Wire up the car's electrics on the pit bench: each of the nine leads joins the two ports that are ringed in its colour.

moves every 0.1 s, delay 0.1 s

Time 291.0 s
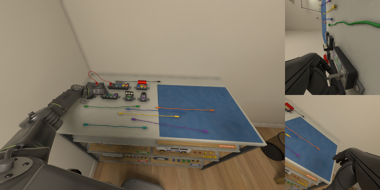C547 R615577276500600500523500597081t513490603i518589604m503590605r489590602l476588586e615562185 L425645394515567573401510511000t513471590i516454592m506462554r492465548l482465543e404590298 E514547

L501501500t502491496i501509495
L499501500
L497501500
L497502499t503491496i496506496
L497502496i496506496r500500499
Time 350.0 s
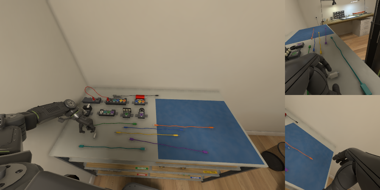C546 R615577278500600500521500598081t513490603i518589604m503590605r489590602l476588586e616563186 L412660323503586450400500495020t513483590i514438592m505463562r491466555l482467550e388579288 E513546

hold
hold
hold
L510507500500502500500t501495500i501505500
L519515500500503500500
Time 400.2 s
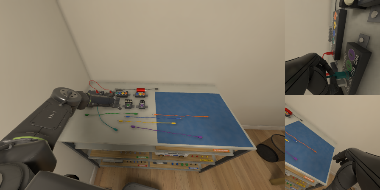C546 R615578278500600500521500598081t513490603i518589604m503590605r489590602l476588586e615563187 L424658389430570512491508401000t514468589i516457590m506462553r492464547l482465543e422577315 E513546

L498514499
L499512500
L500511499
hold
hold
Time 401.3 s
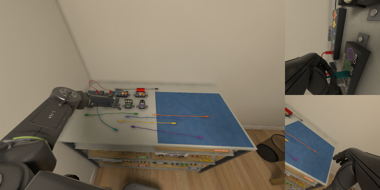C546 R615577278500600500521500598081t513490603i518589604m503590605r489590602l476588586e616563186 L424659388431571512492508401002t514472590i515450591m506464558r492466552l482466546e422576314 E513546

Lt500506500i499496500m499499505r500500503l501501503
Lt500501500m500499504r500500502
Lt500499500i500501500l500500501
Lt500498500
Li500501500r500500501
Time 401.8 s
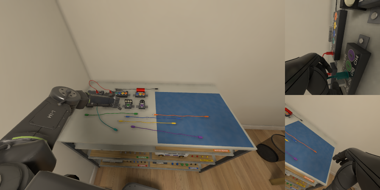C546 R615577278500600500521500598081t513490603i518589604m503590605r489590602l476588586e616563186 L425658388431571512492508401012t514478591i514443592m505463564r492466555l482467550e421575314 E513546

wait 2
L505488498m500500499
L509475498
L512459497
L510449497m500500499e485466502
L503441498
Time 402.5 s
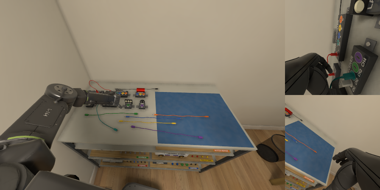C546 R615577278500600500521500598081t513490603i518589604m503590605r489590602l476588586e616563186 L428649387431571512491508401012t514477591i514443591m505463563r492466556l482467550e417568315 E513546

L496438499
L491439500
L489441501
L490447501e482473492
L492455501e488477493
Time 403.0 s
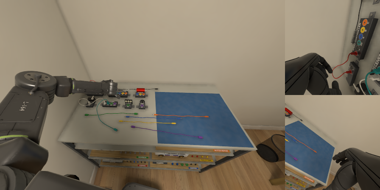C546 R615578278500600500521500598081t513490603i518589604m503590605r489590602l476588586e616563186 L426622388431571512491508401012t514477591i514443591m505463563r492466556l482467550e408555312 E513546

L495471500
hold
hold
L499499499
hold
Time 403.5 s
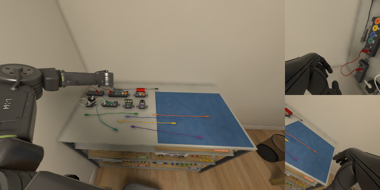C546 R615577278500600500521500598081t513490603i518589604m503590605r489590602l476588586e616563186 L425614388431571512492508401012t514477591i514443591m505463563r492466556l482467550e405550311 E513546

hold
B504501500
B514503500
B527506500
B537508500
B541509501
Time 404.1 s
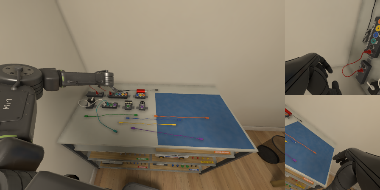C545 R615577278500600501521499598081t513490603i518589604m503590605r489590602l476588586e616563191 L425613389431571512492509401012t514477591i514443591m505463563r492466556l482467550e406550316 E513546

B536508501
B525506500
hold
hold
hold
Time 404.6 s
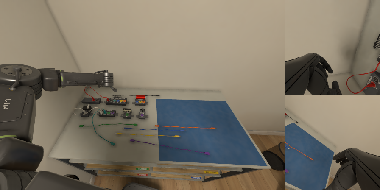C546 R615577276500600499521501598081t513490603i518589604m503590605r489590602l476588586e615563182 L425615386431571511492508401012t514477591i514443591m505463563r492466556l482467550e405550307 E513546

hold
hold
hold
hold
hold
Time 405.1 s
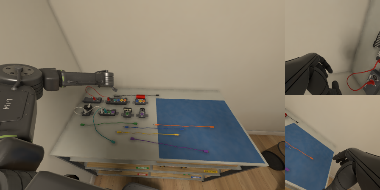C546 R615577278500600500521501598081t513490603i518589604m503590605r489590602l476588586e616562186 L425615388431571511492508401012t514477591i514443591m505463563r492466556l482467550e405550310 E513546

hold
hold
hold
hold
hold
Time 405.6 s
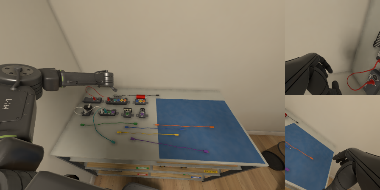C546 R615577278500600500521500598081t513490603i518589604m503590605r489590602l476588586e616563186 L425614388431571512492508401012t514477591i514443591m505463563r492466556l482467550e405550311 E513546

R499502499 L499502499
R499508497e500509500 L499508498e500509500
R499518498e500518500 L499518498e501519501
R499527499e500523499 L499527499e502526501
R499530500e500525499 L500530500e502528501
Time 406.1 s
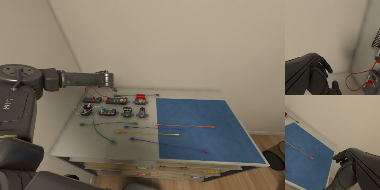C546 R615578278500600500522500598081t513490603i518589604m503590605r489590602l476588586e616564186 L425615388431571512492508401012t514477591i514443591m505463563r492466556l482467550e406552311 E513546

R499530499e500527499 L500530500e501529501
R499525498e501528502 L499525499e500527500
R499517498e502525504 L499517498e499522499
hold
hold
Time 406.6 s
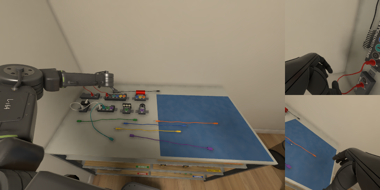C546 R615577277500600500521500598081t513490603i518589604m503590605r489590602l476588586e616563186 L425614388431571512492508401012t514477591i514443591m505463563r492466556l482467550e405551311 E513546

hold
hold
L506504492499506495500t499506500i499495500
L513507484498512491500i499494500
L517509478497516487500
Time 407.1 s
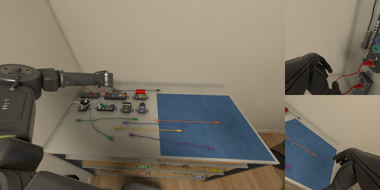C546 R615577278500600500521500598081t513490603i518589604m503590605r489590602l476588586e616563186 L427615386434574515486508401018t514481591i514440592m505463563r492466556l482467550e403550309 E513546

L518510476497518486500
L519511475497518485500t500501500
L519511474497518485500
L518511469496517484500
L515511463494515483500
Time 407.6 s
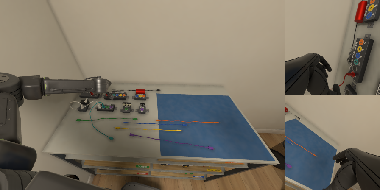C546 R615577278500600500521500598081t513490603i518589604m503590605r489590602l476588586e616563186 L436620376456586525463509407021t513483591i514437592m505463563r492466556l482467550e392552301 E513546

L512510453492510482500
L510510446490506481500e473502469
L508511439488503480500e474503465
L507511436487502480500e474503462
L506512434486501480500
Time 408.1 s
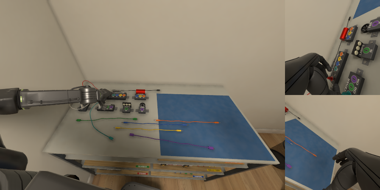C546 R615577278500600500521500598081t513490603i518589604m503590605r489590602l476588586e616563186 L442626351487598514456507410021t513483591i514437592m505463563r492466556l482467550e381553287 E513546

L506512434486501480500
L506512433486501480500
L506512433486501480500
R500500499 L506512433486501479500
L506514435487501480500
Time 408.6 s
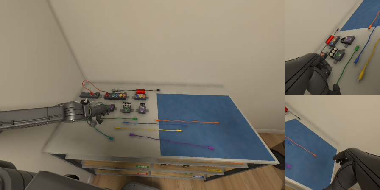C546 R615577278500600500521500598081t513490603i518589604m503590605r489590602l476588586e616563187 L446631323516599495456502410021t513483591i514437592m505463563r492466556l482467550e373556268 E513546

L505520443489501482500
L505527454491501486500e497500489
L504533470493501491500e502501508
L504534484
L502526493
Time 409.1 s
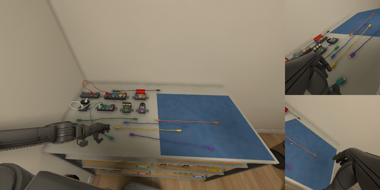C546 R615577278500600500521500598081t513490603i518589604m503590605r489590602l476588586e616563187 L448643308531594485455500411021t513483591i514437592m505463563r492466556l482467550e371557263 E513546

hold
hold
hold
hold
hold
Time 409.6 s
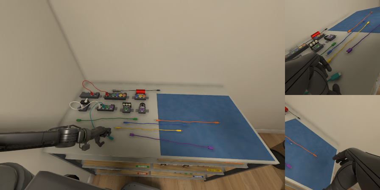C546 R615577278500600500521500598081t513490603i518589604m503590605r489590602l476588586e616563187 L448645307531594485455500411021t513483591i514437592m505463563r492466556l482467550e372558266 E513546

L502508508t501495500i501505500
L505516515500499500500e509509521
L506522518i501505500
L505524516
L503521510t500499500
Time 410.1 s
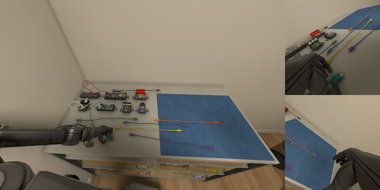C546 R615577278500600500521500598081t513490603i518589604m503590605r489590602l476588586e616563186 L450651312531594484456500410013t514479591i515443592m505463563r492466556l482467550e375561274 E513546

L501517504t500501499i500502499
L500510500t500495498i501508497m500500498r500500498l500500498
Lt500499500i500502500m500501500r499500500l501500500
Lt501493498i501506498m500500499r500500498l500500499
Lt500501501i499496501m500500501r500500501l500500501
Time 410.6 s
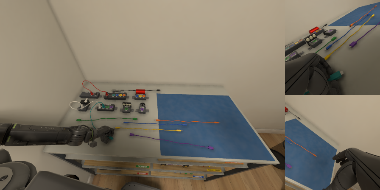C546 R615577278500600500521500598081t513490603i518589604m503590605r489590602l476588586e616563187 L450655314531594485456500410007t515476589i515448590m505464562r492466555l482467549e377564277 E513546

Lt499502501i499496501
L500500500t499505503
Lt499498502i500503502
Li500504501
L499500499t500497501
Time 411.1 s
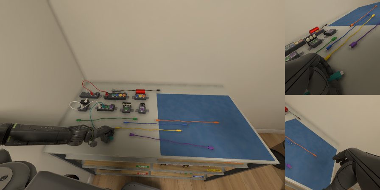C546 R615577278500600500521500598081t513490603i518589604m503590605r489590602l476588586e616563187 L450655314531594485456500410006t515474590i515448592m505463562r492466556l482467550e376564277 E513546

Lt500497500i501505500
L500500500i501505500
Lt500502500i500501500
Lt500499499i500501499m500500499r500500499l500500499
Lt500497498i500503498m500500497r500500497l500500498
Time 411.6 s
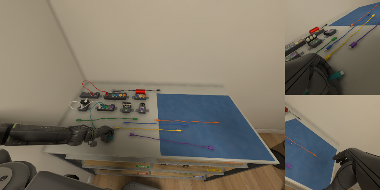C546 R615577278500600500521500598081t513490603i518589604m503590605r489590602l476588586e616563187 L450655314531594485456500410004t515474590i515450592m505463562r492466556l482467550e376564276 E513546

Ll501500498
Lt500496499m500500497l501500498
Lt500498500i500502500m500500497r500500498l501500498
Lr500500498
Ll500499499
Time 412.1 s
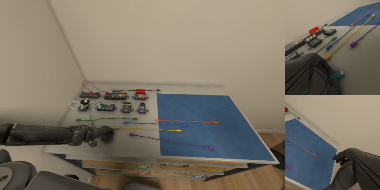C546 R615577278500600500521500598081t513490603i518589604m503590605r489590602l476588586e616563187 L450655314531594485456500410003t515473590i515451592m505463557r492466551l483467547e376564276 E513546

Lr500499499
hold
Le499503496
hold
Le497507490
hold
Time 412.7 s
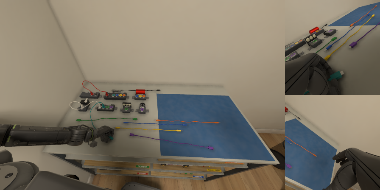C546 R615577278500600500521500598081t513490603i518589604m503590605r489590602l476588586e616563187 L450655314531594485456500410003t515473590i515451592m505463557r492465551l482466546e376565275 E513546

Le496509487
hold
Lt501497499i501503498e497509488
Le497508488
Le498510487
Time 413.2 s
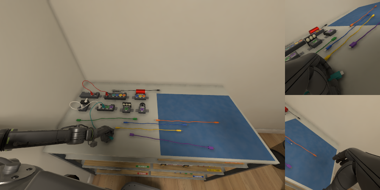C546 R615577278500600500521500598081t513490603i518589604m503590605r489590602l476588586e616563187 L450655314531594484456500410003t515473590i516451591m505463557r492465551l482466546e375568270 E513546

Li500503499e498510487
Le499512486
Le498513483
Le499515481
Le500518479
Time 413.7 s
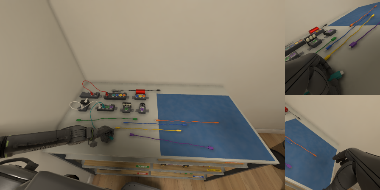C546 R615577278500600500521500598081t513490603i518589604m503590605r489590602l476588586e616563187 L450655314531594484456500410003t515473590i515451592m505463557r492465551l482466546e375573264 E513546

Le502522475
Le504526471
Le508532466
Le510533465
hold
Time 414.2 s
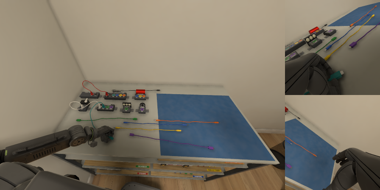C546 R615577278500600500521500598081t513490603i518589604m503590605r489590602l476588586e616563187 L450655314531594485456500410003t515473590i515451592m505463557r492465551l482466546e377585252 E513546

hold
hold
hold
L500486501
L499472504501499501500t500496499i501504498l500500499
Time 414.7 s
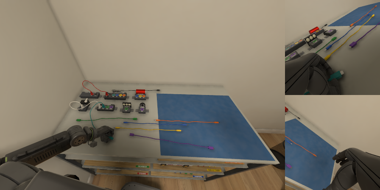C546 R615577278500600500521500598081t513490603i518589604m503590605r489590602l476588586e616563187 L450654314531594485456500410003t515473590i515451592m505463557r492465551l482466546e378587250 E513546

L498463518502498505500t500495499i501505498m500499499r499500498
L496464534503496510500m500500498l500500498
L494468550504494515500t500495498m500500498
L492473558505493518500m500500498r500499498l500499499
L492476562505493519500l500499499
